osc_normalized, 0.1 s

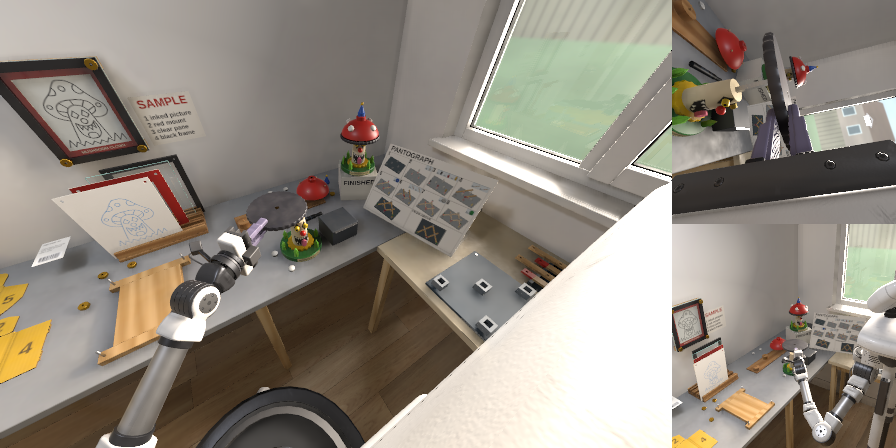R 706 -102 1016, 62 -78 -1, 0 -2 100, 12. Base. Head -31 43. Camera 241 -43 1416, 63 -38 -68, -52 -85 0

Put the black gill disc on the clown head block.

[0.051, -0.071, 0.002, 0.000, 0.000, 0.000, 0.99, 0.000, 0.000, 0.000, 0.000, 0.000]
